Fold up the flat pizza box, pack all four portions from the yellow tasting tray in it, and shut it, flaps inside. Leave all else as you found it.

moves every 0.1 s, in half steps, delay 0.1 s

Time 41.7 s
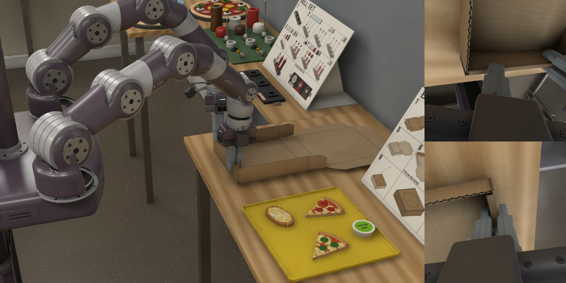C529 R517728624492600497406491466011e481632587 L507722652505590456531457415000e460622656

hold
hold
hold
hold
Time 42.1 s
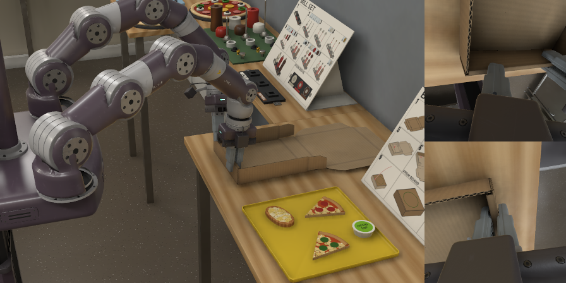C529 R517728624491600497406491466011e481632587 L507722652504590456531457415000e460623656

hold
hold
hold
R498498499 L498506499
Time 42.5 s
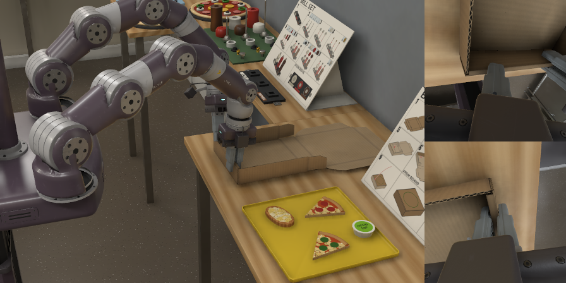C529 R517728624491600496406491466011e481632587 L507722652504590456531457415000e460623656

R495500497500500500500 L500486500502500501510
R486500495 L504464501503500499506
R475498495498502499500 L510448507507500497513
R462496496498504499500 L532462514514500493500
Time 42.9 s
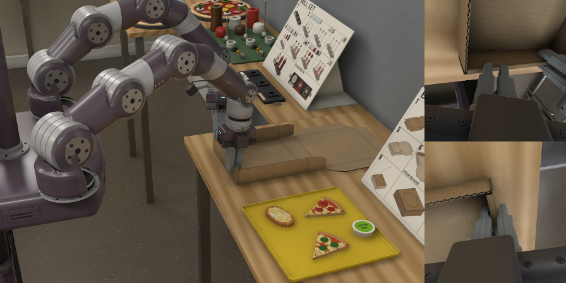C529 R516729624492600497406491466011e480631587 L508719653504590456531457415002e459620656

R456498494500506500500 L554484524521498490513
R467500495 L569502530526498491500
R483500496499504502525 L574506533527498489512
L572508532527498489500
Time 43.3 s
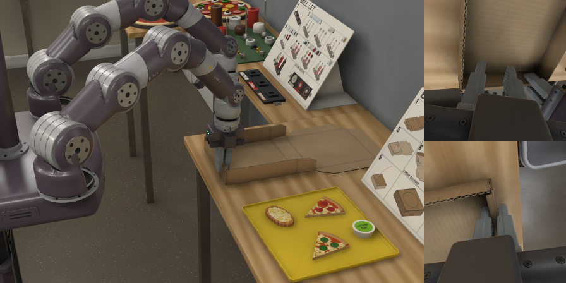C529 R509729624493600497405492469011e477626588 L518715657509594468530467410028e461620653

R497496498 L571506534528498487513
R497488498 L570506533528498487500
R498476496501498498503 L568506531526498486507
R506458492504498491500 L557504526522498488500
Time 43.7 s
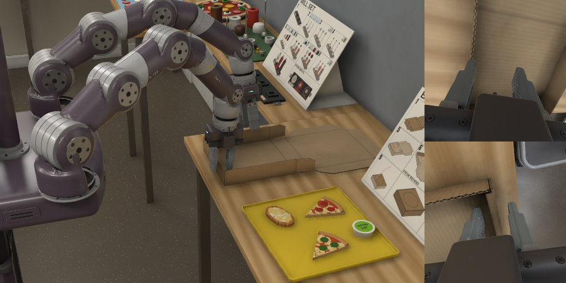C529 R508728624492600497405491471036e476625588 L533716665517598486529482406053e466626651

R516444487507494483505 L544502520518500491500
R544448481506470480500 L525500510
R571464478503442481504 L509500501505500496500
R589484478500424483500
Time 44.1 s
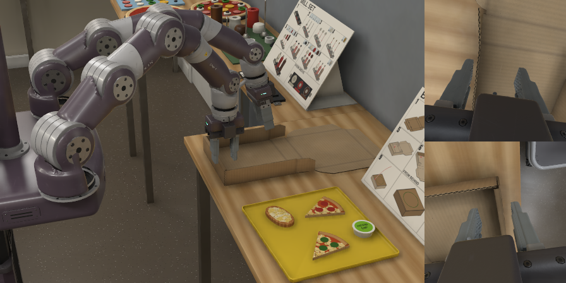C529 R512719622502600500408502462044e474616584 L542717669522597498528491405060e469633650

R593498481498418484504
R594502482497414486500
R593502481497414486504
R593502481497414486500
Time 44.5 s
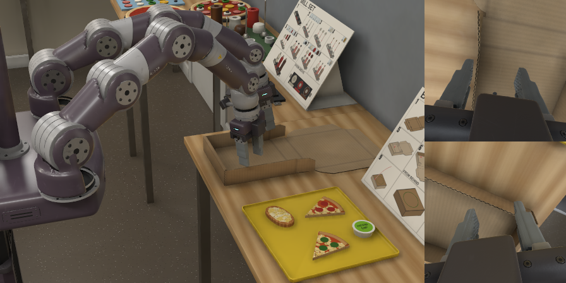C529 R531717618512599504444510418052e480620579 L543718669523597499528492404060e469633650

R592502482497416486503
R585502485497420486500
R575502485498430489500 L498498499
R556502489498448492500
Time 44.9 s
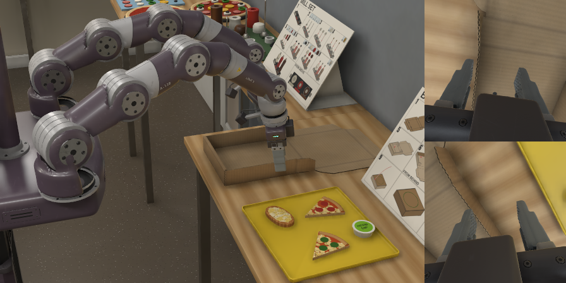C529 R552717614517598511508510401059e490632574 L543718669523597499529492404060e469632650

R537500491500464493500
R518498495501482496500
R504498498499494497500
hold
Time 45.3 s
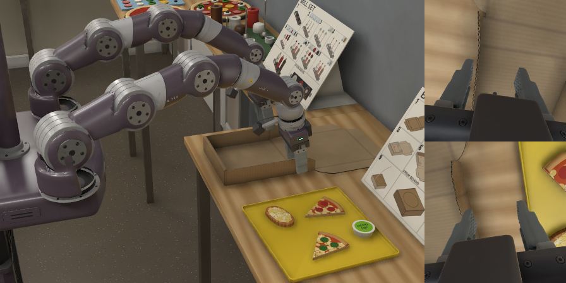C529 R560718613517597514530509405059e493636572 L543718669523597499529492404060e469632650

hold
hold
hold
R497498498
R495496497
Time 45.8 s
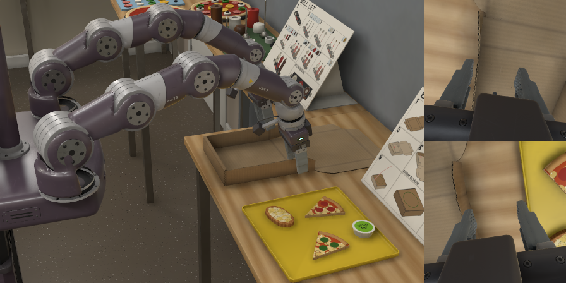C529 R560718613518597514530508405059e493636573 L543718669523597499528492404060e469632650

hold
hold
hold
B503501500
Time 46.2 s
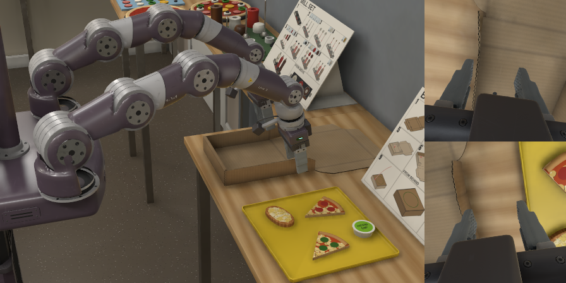C529 R559717613518597514530508405059e493635573 L543718669523597499528492404060e469632650

B512503500
R498500499 B525506502
B537509503
B545511504
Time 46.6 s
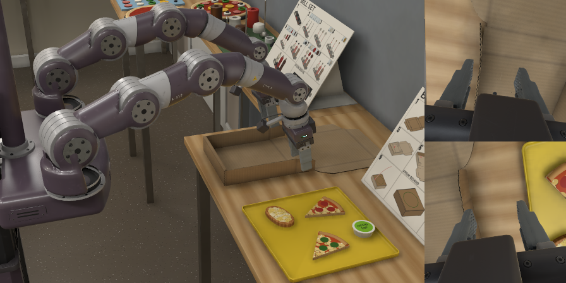C529 R566717618518597514530508405059e501636578 L550717674524597499529492405060e477633655

B549512504
B549512504
B544511503
B534508502
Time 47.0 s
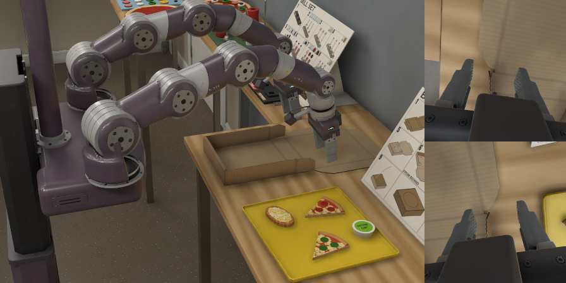C529 R585718631518597514531508405059e518635589 L567718687523597499530492405060e493632666

B521505501
hold
hold
hold
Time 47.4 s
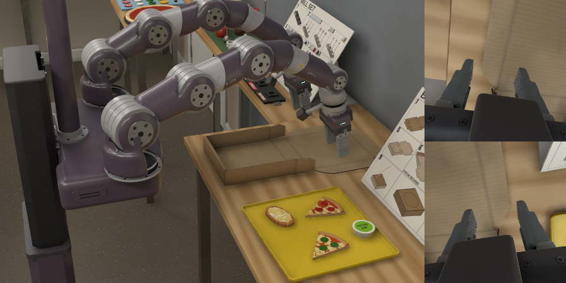C529 R589718634518597514532508405059e523634592 L572718690523597499530492405060e498631669

hold
hold
hold
hold
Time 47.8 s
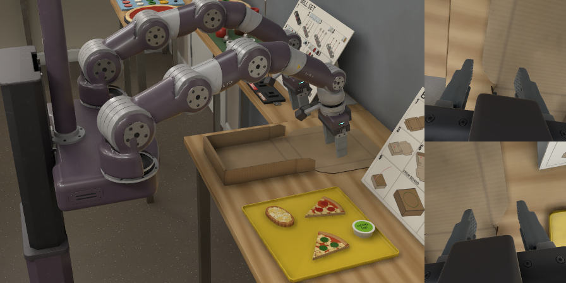C529 R589718633518597514531508405059e523636592 L571718690523597499530492405060e498633669

hold
hold
hold
R502520501501500498500 L501520498
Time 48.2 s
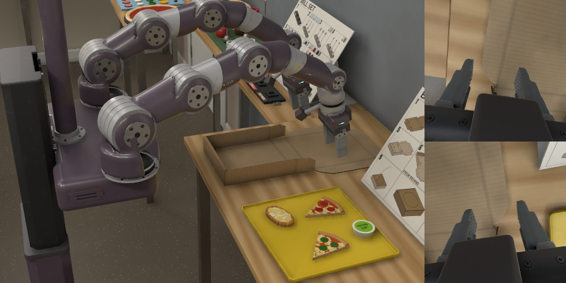C529 R588717633518597514532508405059e523635592 L571717689523597499530492405060e498632669

R508542503 L506542499499500502500
R509562504501500496500 L507562500498500503500
R508568506501502496500 L507568500499500504500
R502560504502502497500 L503562499
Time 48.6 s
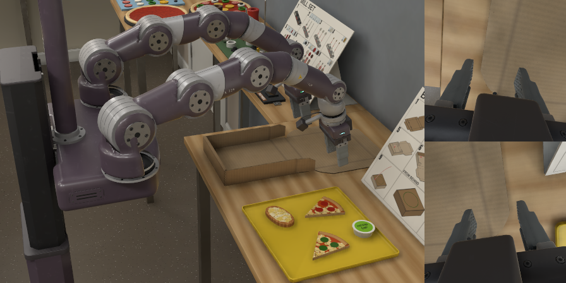C529 R591729635520597515531508405059e524645594 L573729690521598498530492405060e501644670

R499544504 L501544496
R494520508501500498500 L500522486
R490510518 L502508475
R488510528 L507508468
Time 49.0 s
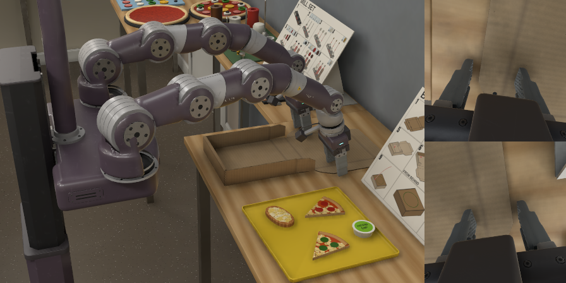C529 R591734636521597514531507405060e525650594 L574734689521598500530493405061e502649669

R488508533 L510508468
R489504527502500501500 L507504476
R490500525503500499497 L506500477498500499500
R489496524498498499500 L506496477502500501500
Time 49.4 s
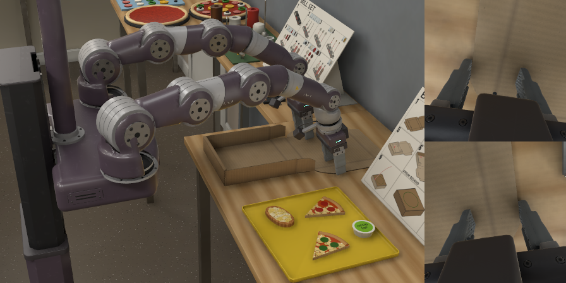C529 R590734638522597511531504405063e523653596 L574734686520598502531496405064e503649667

R489492524495498497500 L506492477506500502500
R489490524495500497500 L507490476506502502506
R489486524497500498506 L505486475503502499500
R489484524504500501500 L505484475495500497500
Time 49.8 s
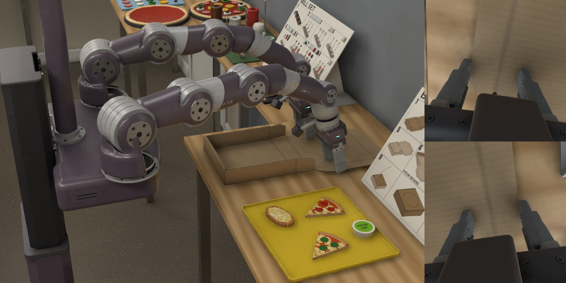C529 R590733638524597502531495405065e522654599 L574733686516598510530505405065e503648664

R489482519515500503500 L503482478489498495500
R494488501518500505500 L496492495485498494500
R501498484518500505500 L491504513482498495500
R503512478517500504500 L490516518483498496500
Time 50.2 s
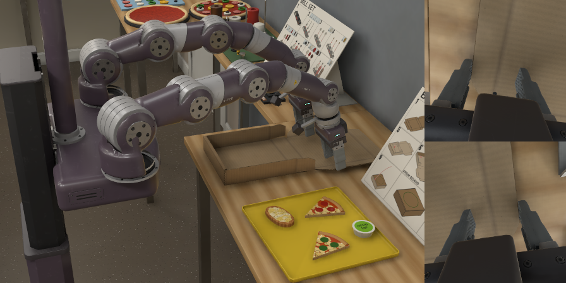C529 R590732638522597510531502405060e523650597 L574732687519598504530498405061e502646667

R503518481512500503500 L494518515488500497500
R499514487508500503500 L494516506492500497500
R500504493
hold
